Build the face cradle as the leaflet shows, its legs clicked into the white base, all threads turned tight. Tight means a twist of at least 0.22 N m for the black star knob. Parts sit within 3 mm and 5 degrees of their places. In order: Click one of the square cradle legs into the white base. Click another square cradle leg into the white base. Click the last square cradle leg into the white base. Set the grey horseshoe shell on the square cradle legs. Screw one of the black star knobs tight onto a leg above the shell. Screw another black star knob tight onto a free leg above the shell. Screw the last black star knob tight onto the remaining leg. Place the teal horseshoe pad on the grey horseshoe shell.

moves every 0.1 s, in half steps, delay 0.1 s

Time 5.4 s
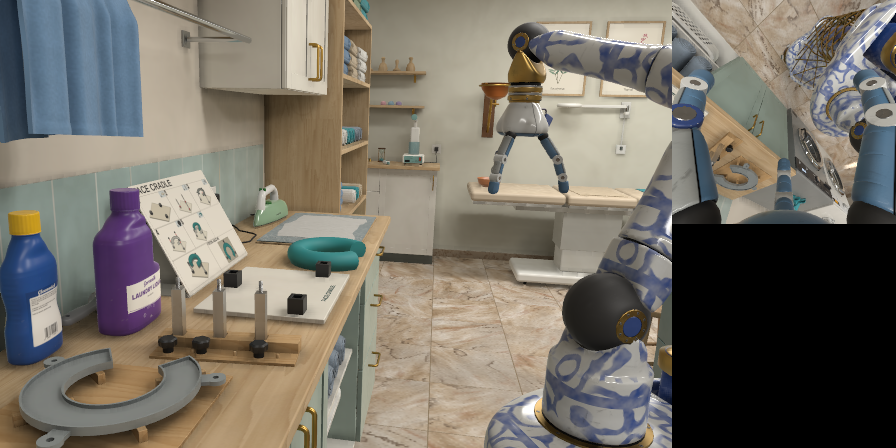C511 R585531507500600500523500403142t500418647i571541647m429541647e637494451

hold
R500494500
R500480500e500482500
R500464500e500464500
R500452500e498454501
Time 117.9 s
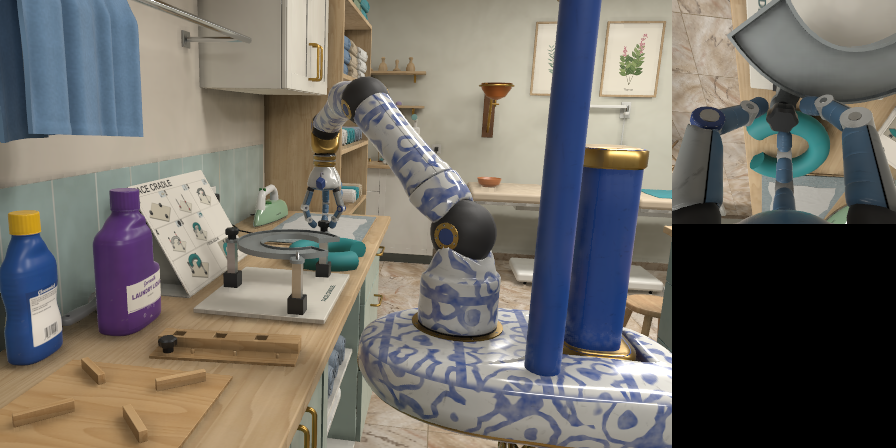C511 R493572609500600500412500548038t500473647i524513647m476514646e515493532

R500498500500380500500
R500498500500382500500e515496506
R500500500500382500500
R500500500502382499500
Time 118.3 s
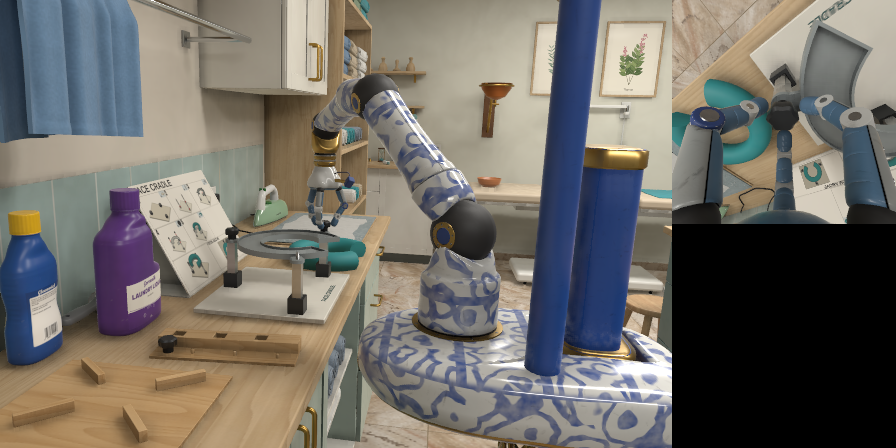C511 R493572609500600500404500473038t500473647i524513647m476514646e520492534

R500498500502380499500
R502498499500380500500
R500500500500382500500
R501500502500390500500t500503500i497499500m502498500
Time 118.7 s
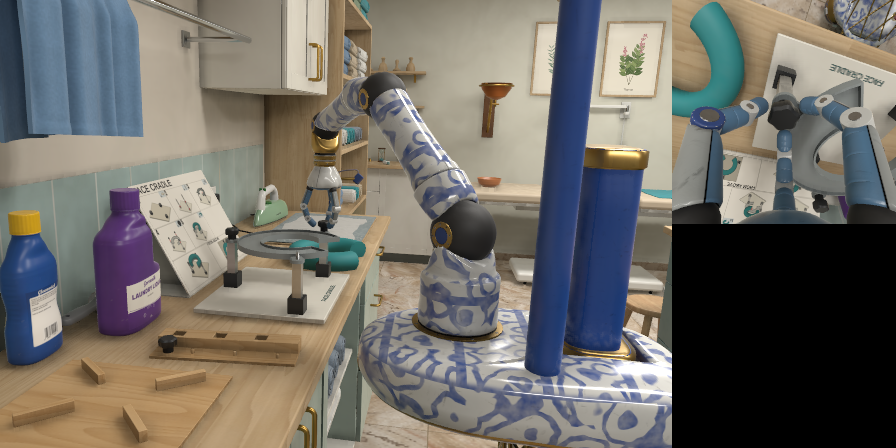C511 R493572609500600500469500405039t500473647i524513647m476514646e524491536

R500500500500428500500t500505500i495498500m504497500
Rt500505500i495497500
Rt500505500i495497500m504497500
Rt500499500i500499500m504497500
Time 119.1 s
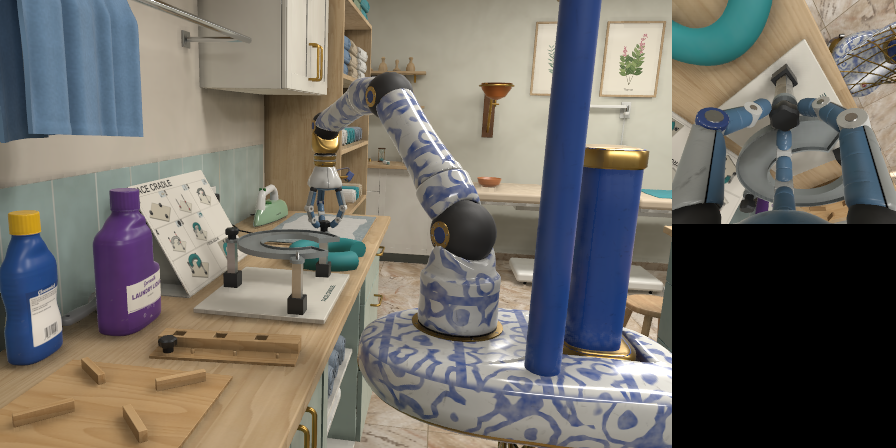C511 R493572609500600500522500402032t500477647i521512647m479512647e527491537

R500500500t500502499i497498498m501499499
Rt500508497i490494495m508495496
Rt500514495i483491492m514492493
R500498500500508500500t500513495
R499498498500548500500i485490493
R499500498500594500500m514492493
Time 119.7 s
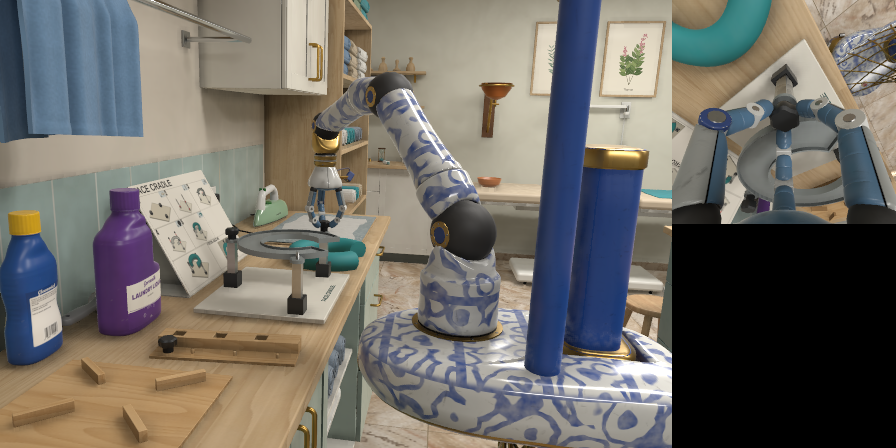C511 R493572609500600500521500402028t500478647i519512646m481511646e527491537

R500500500500616500500i483491492
R499500498500620500500t500514494i481490491m515490492
R499500498500620500500t500516492i479490489m517489490e473506488
R499500498500622500500t500517492i478489488m518488489
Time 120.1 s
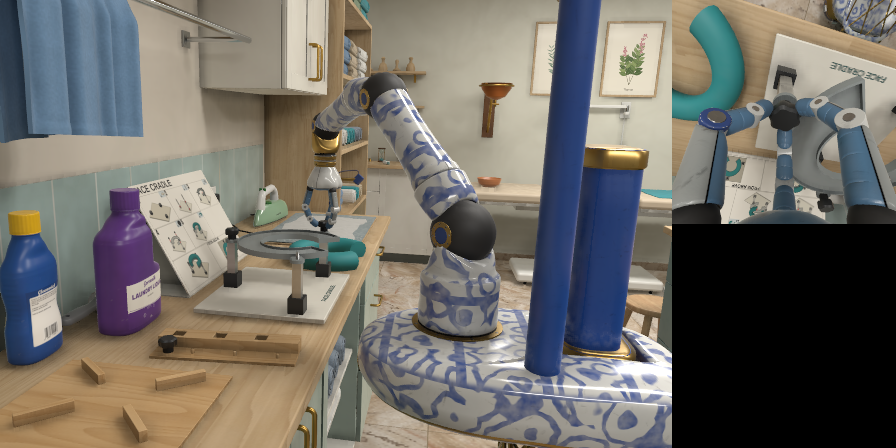C511 R493572609500600500446500416027t500478647i520510647m482511646e523491535

R499500498500622500500
R499500498498620501500i479489489m518489490
R499500498498620501500
R499500498500620500500
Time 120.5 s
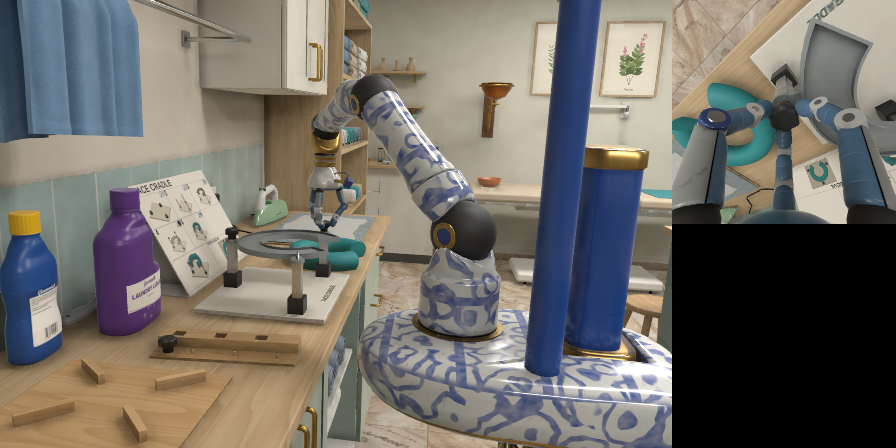C511 R493572609500600500401500490027t500478646i519511646m482511646e518492534

R498500496500622500500
R498500496500622500500e472510490
R496500497500620500500
R496500497500620500500
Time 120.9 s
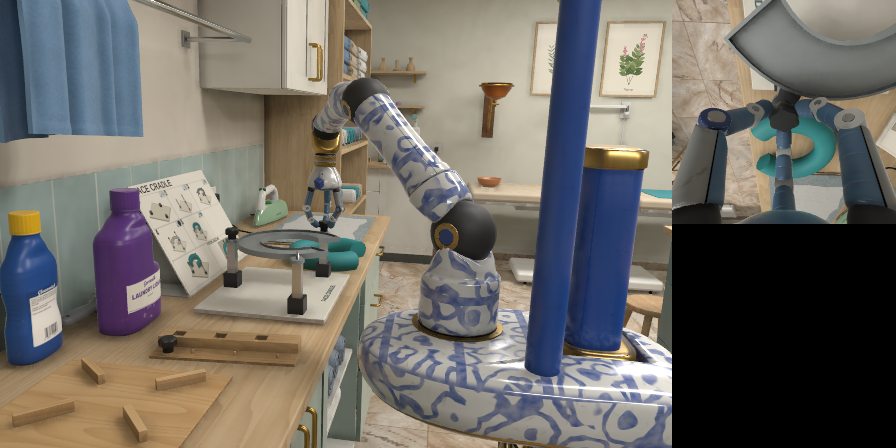C511 R493572609500600500430500571027t500479646i519511646m481511646e513494532

R497500499501622502500
R497500499500622500500
R496500497500620500500e476518493
R496502497500620500500
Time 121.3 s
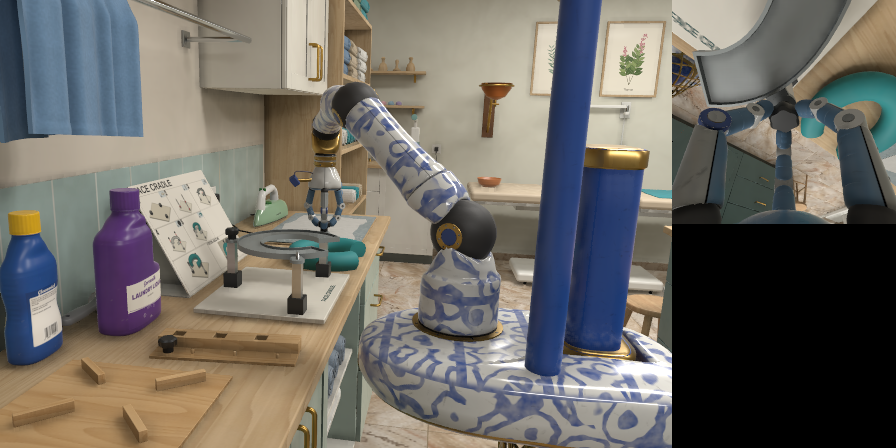C511 R493572609500600500500500600027t500479646i519511646m481511646e509497530

R496502497500620500500
R497502499500622500500t500515493m519487489
R499502498500622500500e477518495
R499502498500620500500
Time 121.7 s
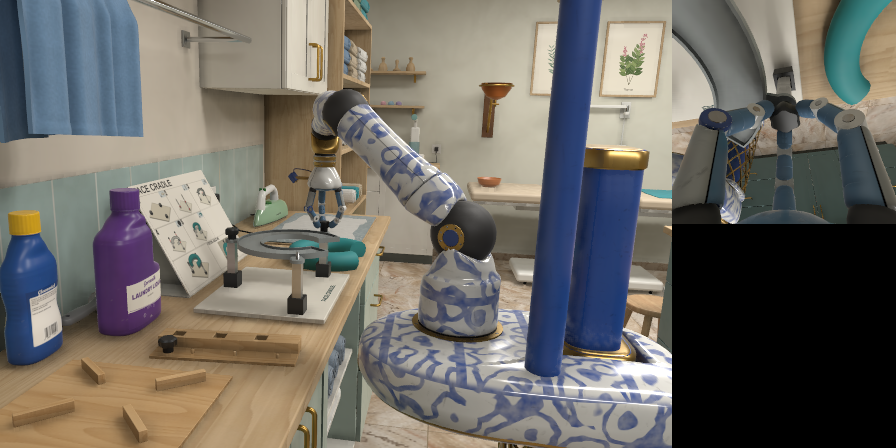C511 R493572609500600500584500554027t500480646i519512647m481511646e504500529

R499502498500620500500
R499502498500620500500
R499502498500622500500e480522497
R498502496498614501500
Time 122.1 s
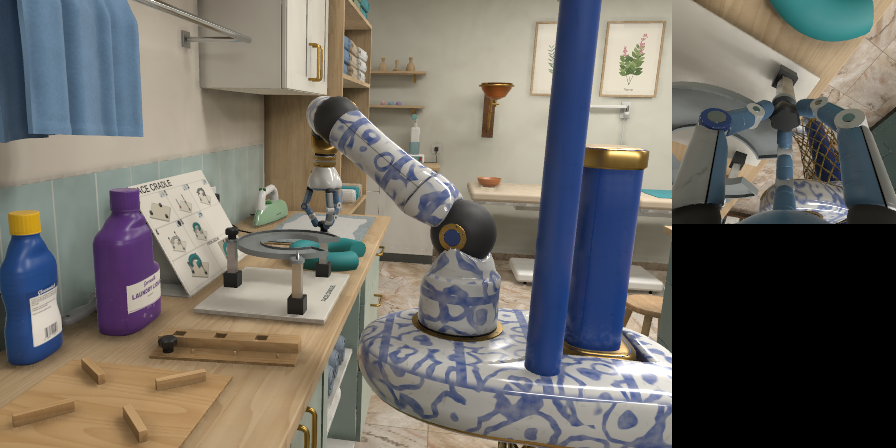C511 R493572610500600501595500469027t500479646i519511647m482511646e500504528

R498502496498572501500
hold
hold
Ri477491489m516487490
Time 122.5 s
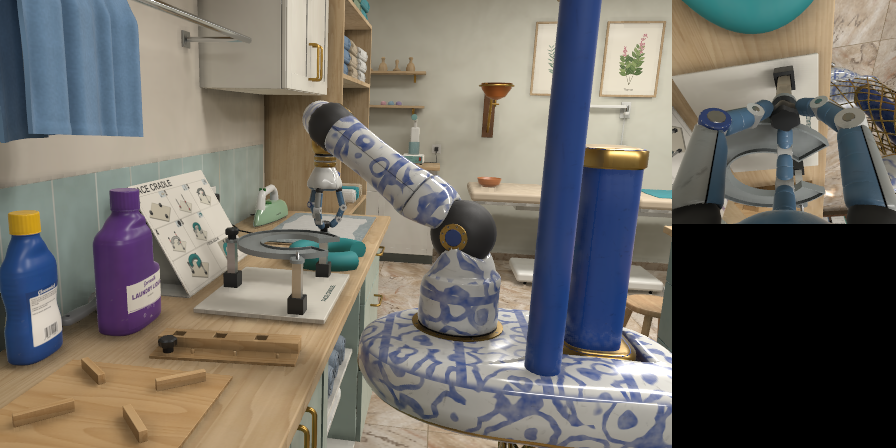C511 R493572610500600500565501424027t500479646i520510647m483511646e498507528

Rt500512495i482493492m512490493
Rt500504498i494497498m504497498
R499502498500494500500t500499500i501500500m500501500
R499502498500488500500t500499500i501500500m499501500
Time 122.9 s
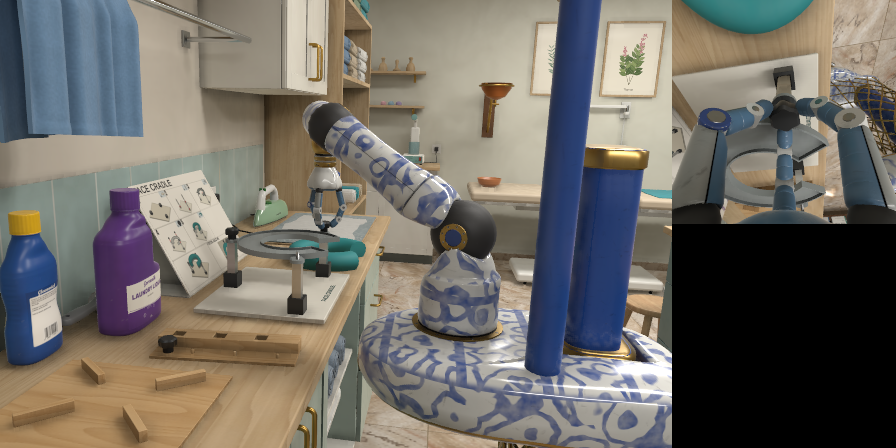C511 R493572609500600500565500424028t500478646i521511647m483511646e498507528

R499502498500476500500t500499500i501501500m499501500
R500502500500440500500t500498500i501501500m498501500
R500500500500402500500t500497500i502501500m497502500e511488503
R500498500500384500500i502500499
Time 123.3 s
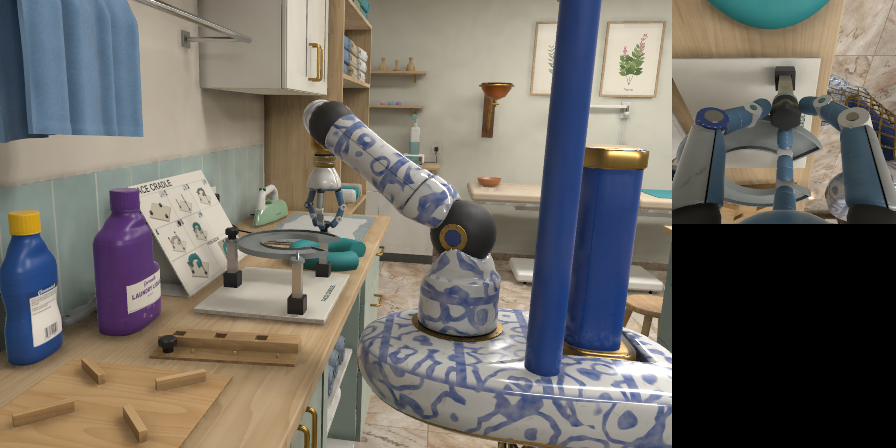C511 R493572609500600501581500441033t500476647i523513647m481512646e499505528

R500498500500382500500
R500500500500382500500m499500500
R501498502500380500500i499500500m498500500
R500498500500380500500t500499500e516486505
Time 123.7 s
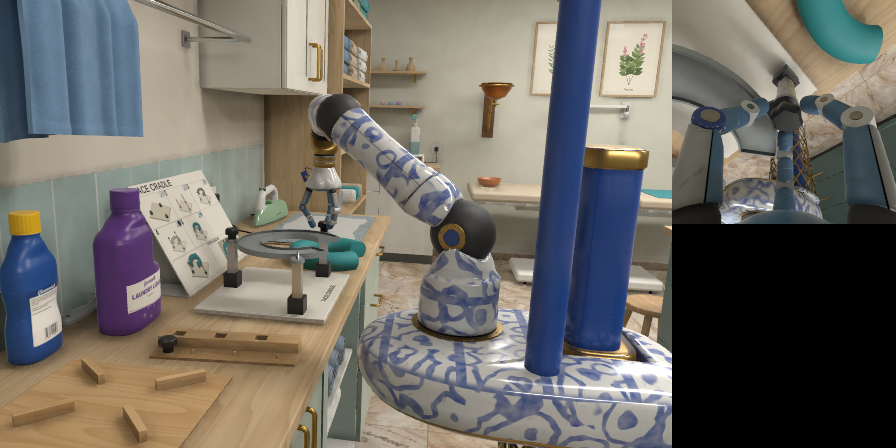C511 R493572609500600500598500522037t500473647i525513646m479514646e502502529

R503498501500382500500i499501500
R502500499500382500500
R500500500500382500500m499500501
R500500500500380500500
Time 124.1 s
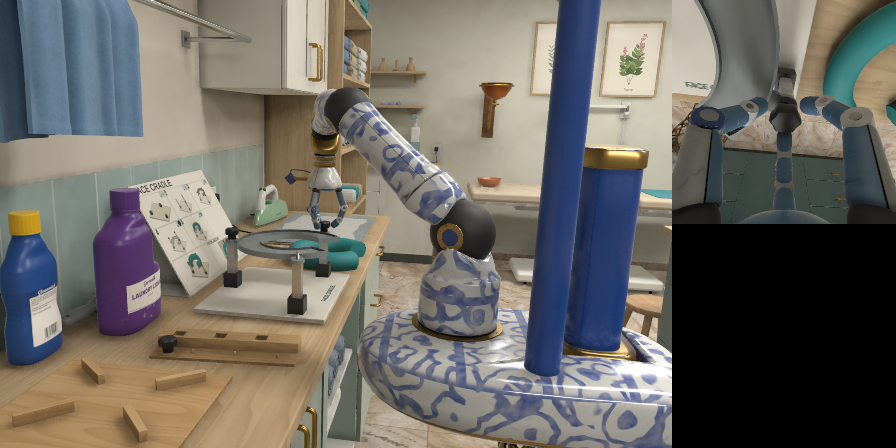C511 R493572609500600500554500584038t500473647i524513647m477514646e507498530

R500498500500380500500
R501498502500382500500
R501498502500382500500e517492506
R500498500500382500500
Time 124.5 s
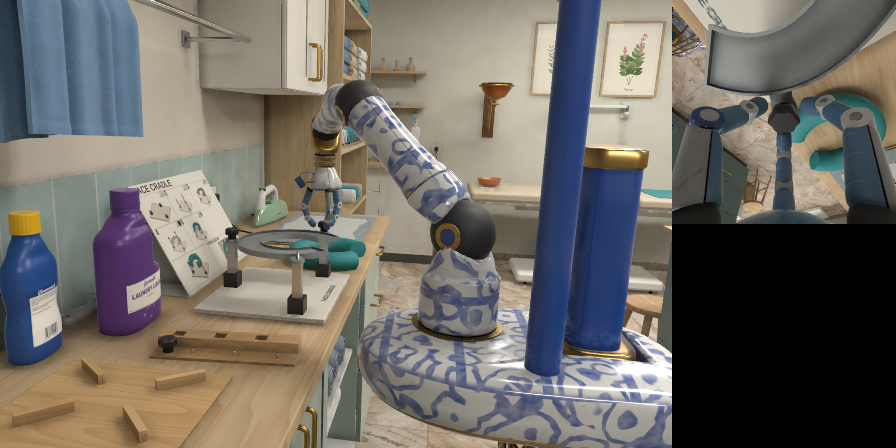C511 R493572609500600500460500592039t500473647i524514646m476514647e512495531

R499500498500382500500
R500500500500382500500
R500498500500382500500
R500498500500380500500
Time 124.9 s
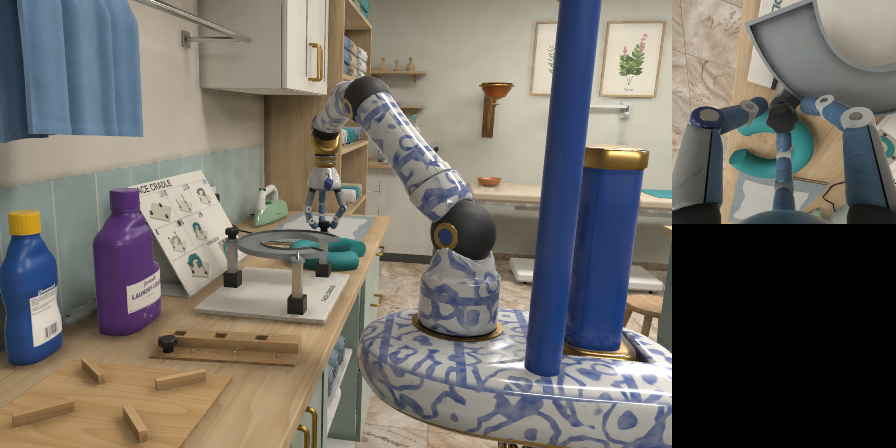C511 R493572609500600500404500528039t500473647i524514646m476514647e516493533

R500500500500380500500
R501500502500382500500
R503498501502382499500e515496506
R502498499502382499500
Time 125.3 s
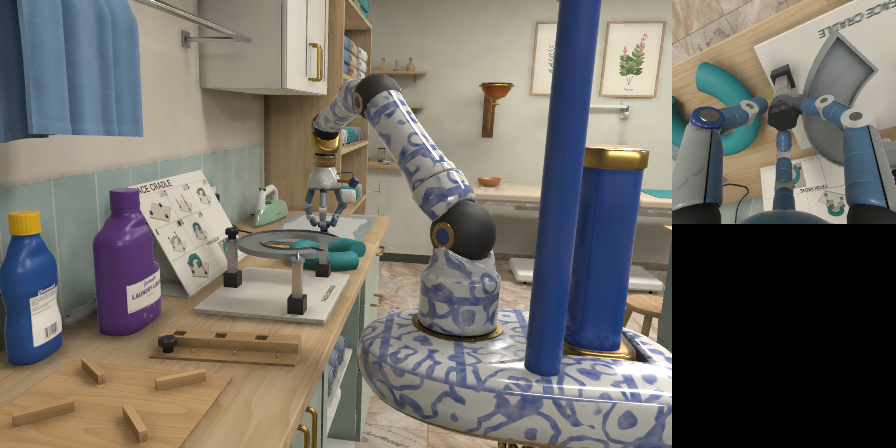C511 R493572609500600500417500444039t500473647i524514646m476514647e521492535

R499500498500382500500
R501500502500382500500
R501500502500390500500t500503500i498499500m503498500
R500498500500430500500t500505500i496498500m505497500
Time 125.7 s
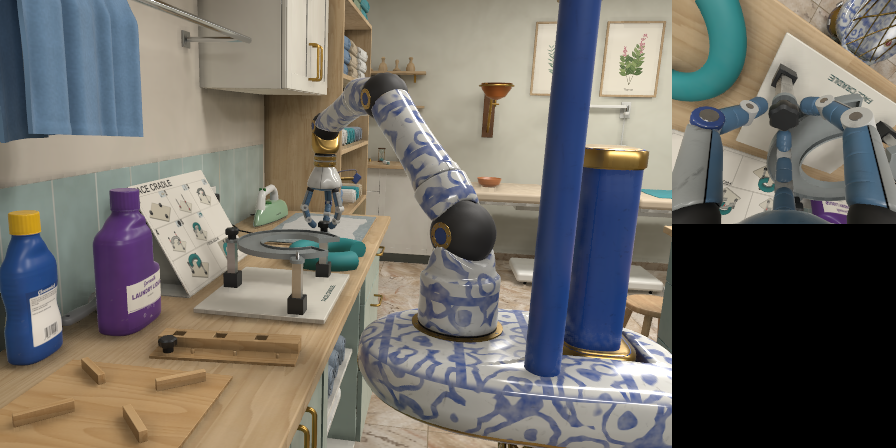C511 R493572609500600500490500400039t500473647i524514646m476514647e525491536

R500498500500474500500t500505500m505497500
R500500500t500505500i496497500m505497500
Rt500505500i496497500m501499499
Rt500504498i495497498m506497497
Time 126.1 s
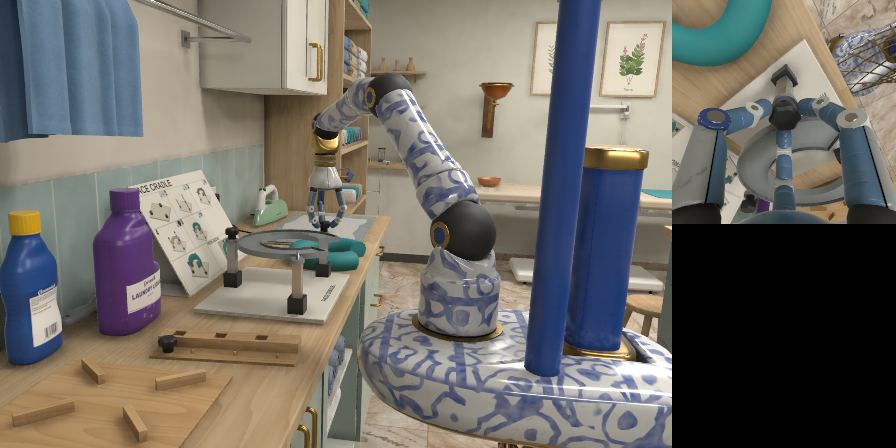C511 R493572609500600500521500402030t500477647i521512647m480511647e527491537

R499500498500500500500t500510495i488493494m514492493
Rt500511494i485492492m516491492
R500500500500508500500i486492493
R500500500500550500500
R500500500500594500500
R499500498500616500500t500512495i485493492m515491492
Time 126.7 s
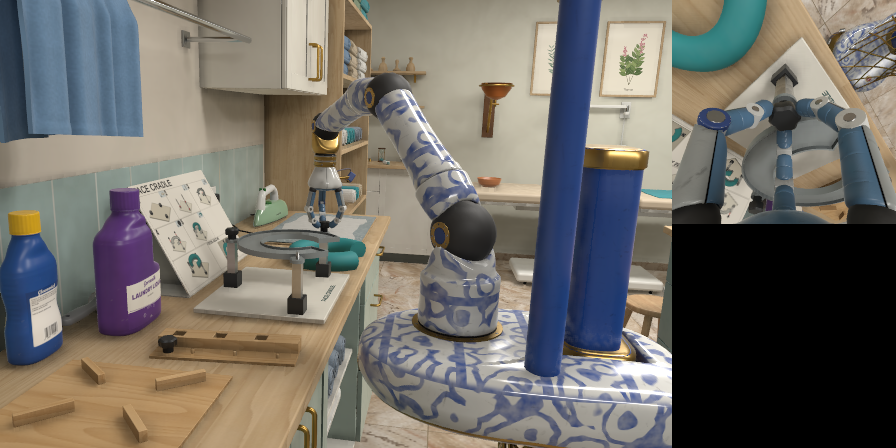C511 R493572609500600500507500400027t500479646i520511646m482511646e526491537

R499500498500620500500t500513494i483492491m516489491
R499500498500620500500t500515493i481491490m518488490
R499500498500622500500t500516493i480491490e473504488
R499500498500622500500m519488490
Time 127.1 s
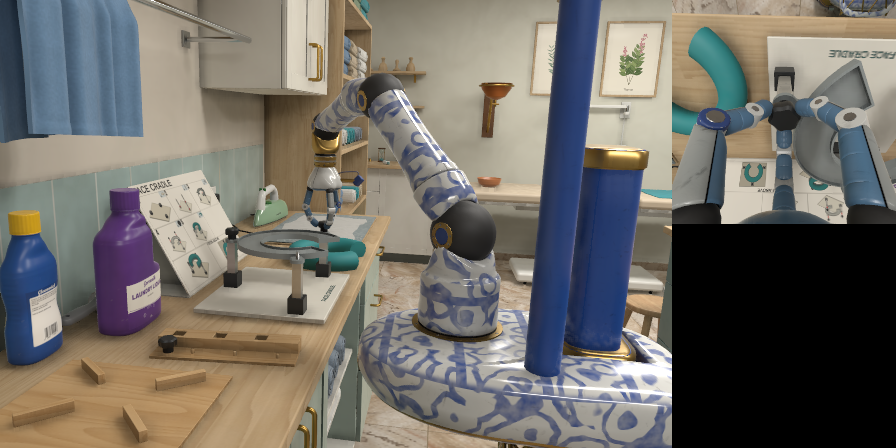C511 R493572609500600500428500430027t500478646i520510646m482510646e522491535

R499500498500620500500
R499500498498620501500
R499500498498620501500
R498500496500622500500
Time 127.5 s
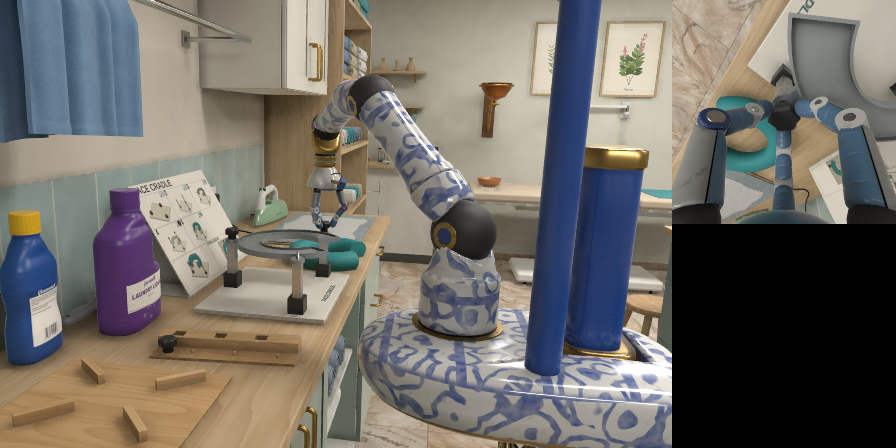C511 R493572610500600500400500501027t500478646i519511646m482510646e517493533

R498500496500622500500e472512490
R496500497500620500500
R496500497498620501500
R497502499498620501500
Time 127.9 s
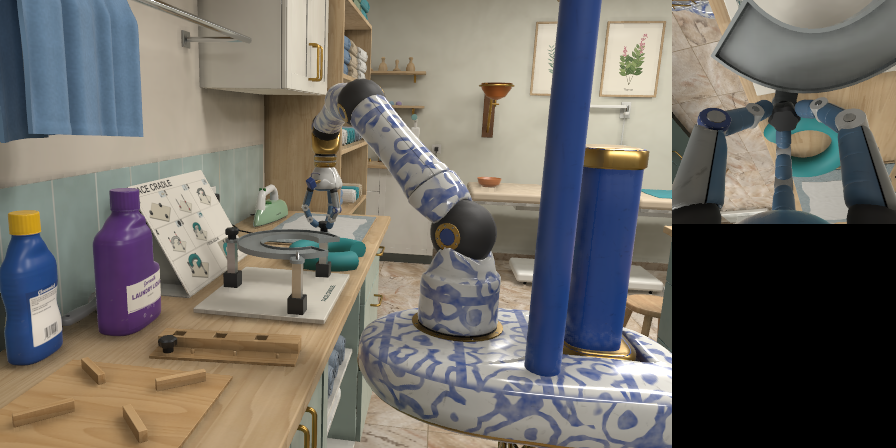C511 R493572609500600500447500585027t500479646i519511646m481510647e512495531

R497502499500620500500
R496502497500622500500
R496502497500622500500e475518491
R497502499500620500500
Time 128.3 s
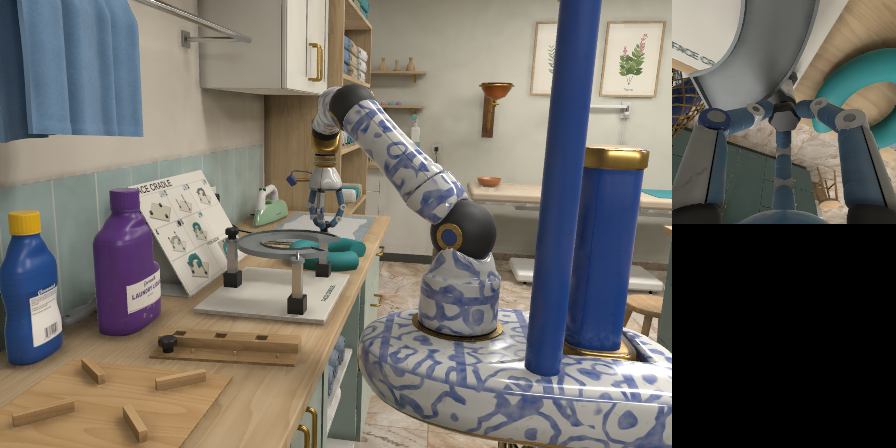C511 R493572609500600500533500594027t500479646i519512646m481511647e508498530

R497502499500620500500
R497502499500620500500
R499502498500622500500
R499502498500622500500e478520494
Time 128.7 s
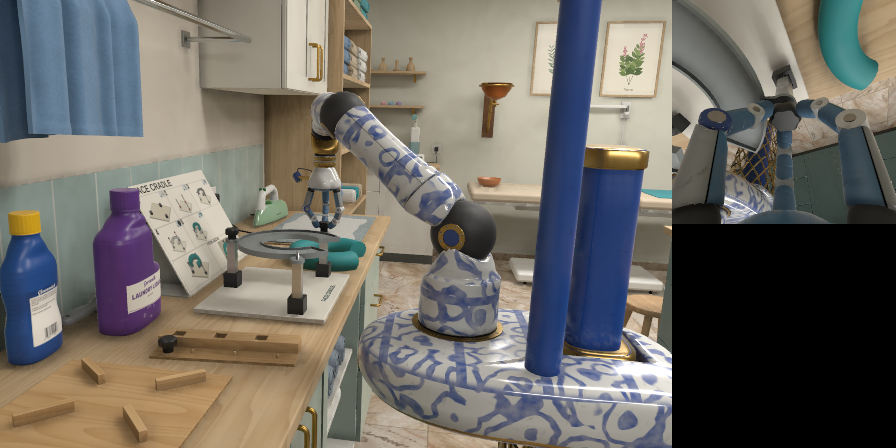C511 R493572609500600500594500534027t500480646i519512646m482511647e503501529

R499504498500620500500
R499502498500620500500
R499504498500614500500
R499504498500572500500
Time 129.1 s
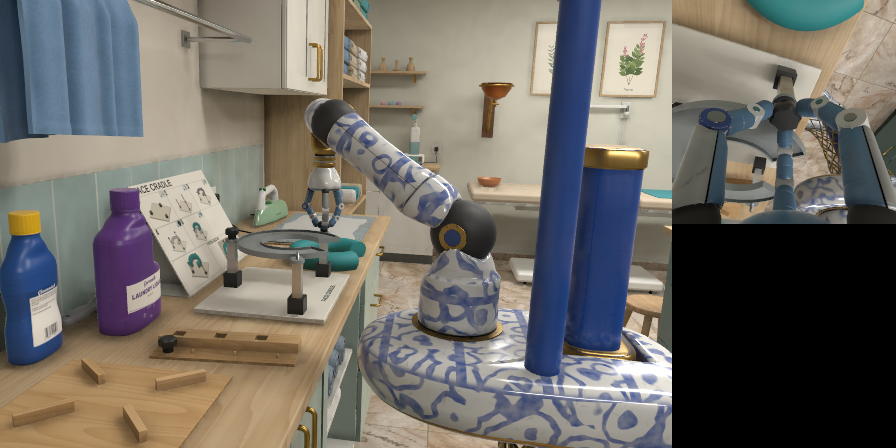C511 R493572610500600500585500448027t500479646i520511646m483511646e499505528

hold
R499502498500504500500
Ri479491489m517486489
hold
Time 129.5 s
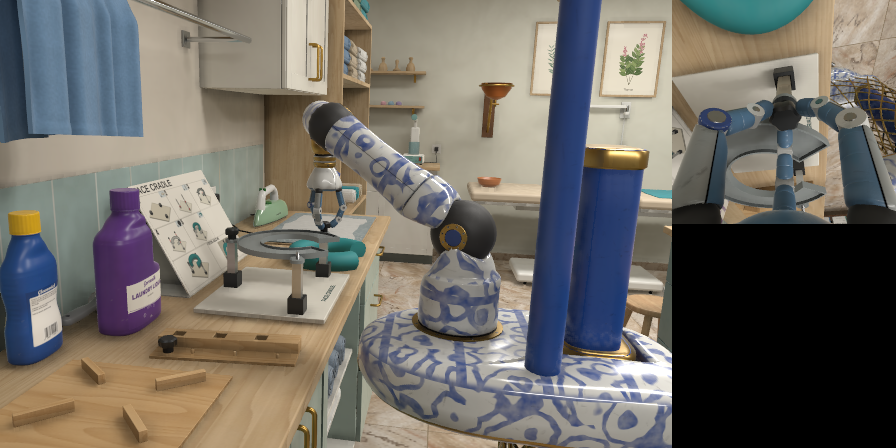C511 R493572610500600501564500424027t500479646i520511646m483511646e498506528

Rt500511495i484493492m513489492
R499502498498498501500t500504498i494498498m505497498
R499502498498494501500t500499500i501500500m500501500e496506500
R499502498500488500500t500499500i501501500m499501500e496506500
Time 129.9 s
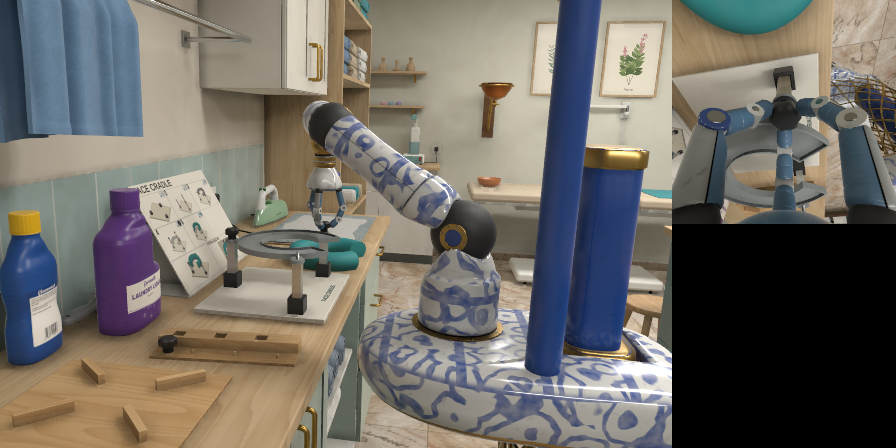C511 R493572609500600500564500424027t500478646i521511646m483511646e498506528

R499502498500476500500t500499500i501501500m498501500
R500502500500438500500t500498500i501501500m498501500
R500500500500400500500t500497500i502501500m497502500
R500500500500384500500
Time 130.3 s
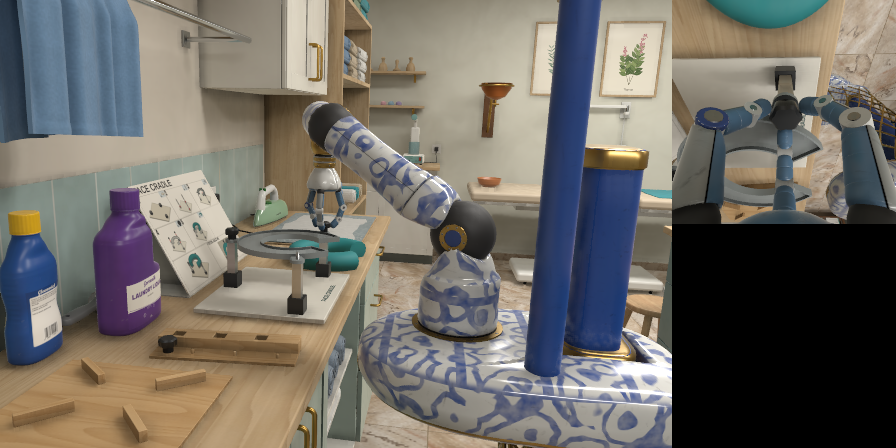C511 R493573609500600500580500440033t500476646i523513647m481512646e498506528

R502498499500380500500
R503498501500380500500e517482502
R501498502501380502500i499500500m498501500
R500500500501380502500t500499500m498500500
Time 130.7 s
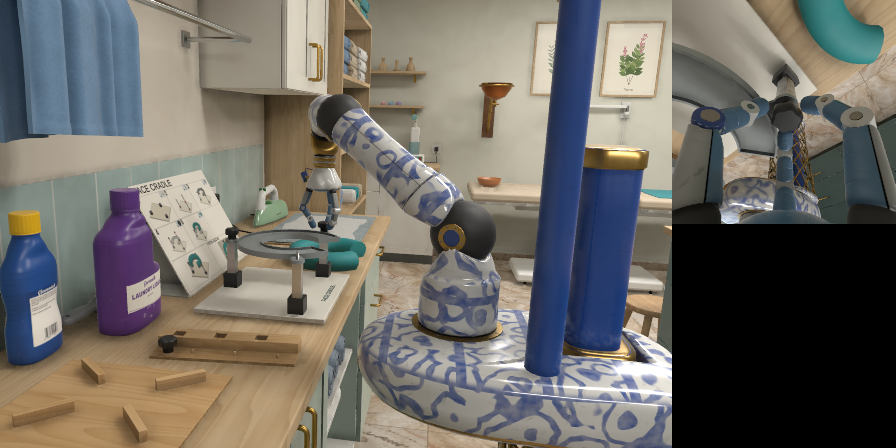C511 R493573609500600500599500512037t500474646i525514647m479514646e502502529

R500500500500380500500m498500500
R500498500500380500500e516488505
R501498502500380500500
R500500500500378500500
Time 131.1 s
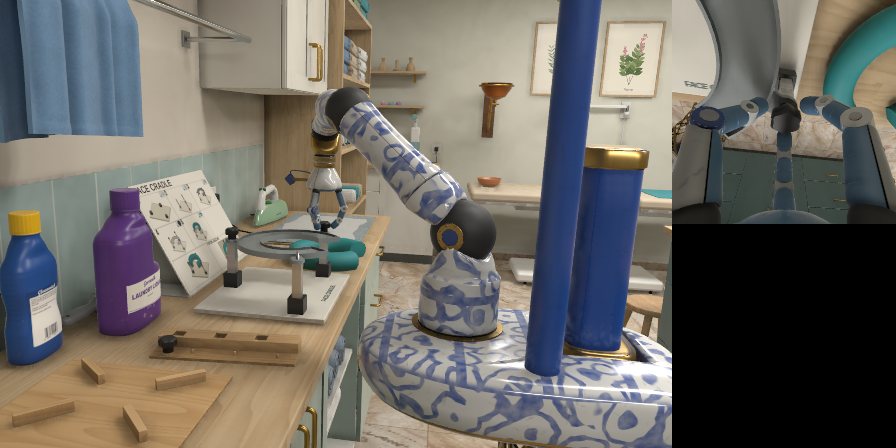C511 R493573609500600500544500590038t500473646i524514647m477514646e507498530

R500498500500378500500
R500498500500380500500
R500498500500380500500
R502500499500380500500
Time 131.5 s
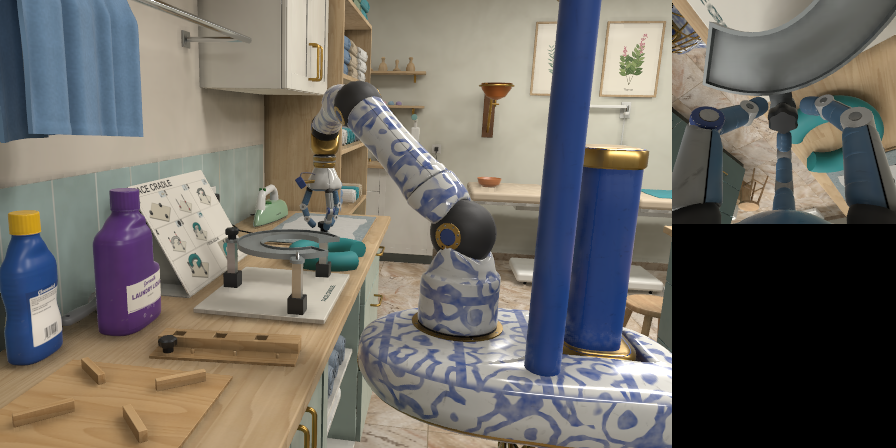C511 R493573609500600500457500590039t500473646i524514647m477514646e511495531

R500498500500380500500e519492505
R500500500500380500500
R501500502500388500500t500502500i497499500m502499500
R501498502500430500500t500505500i496498500m504497500
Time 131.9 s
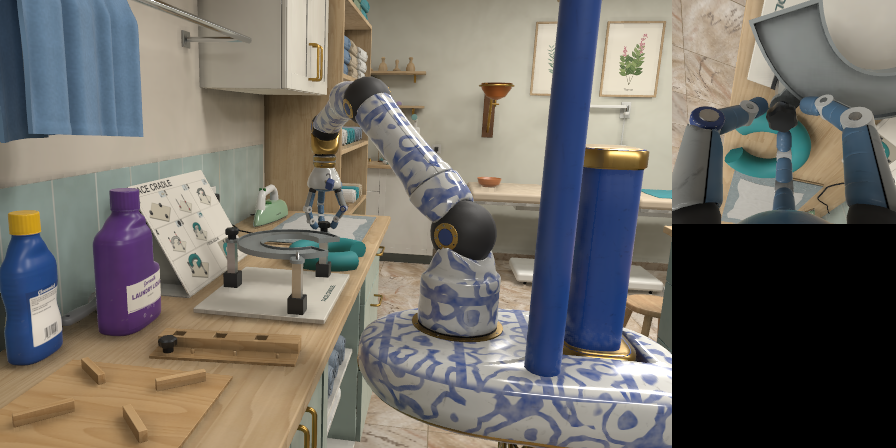C511 R493573609500600500406500534039t500473646i524514647m477514646e516493533

R500498500500474500500i496498500
R499500498t500505500i496497500m504497500
R500500500500500500500t500499500i496497500m504498500
R500500500t500499500i495497500m501500500
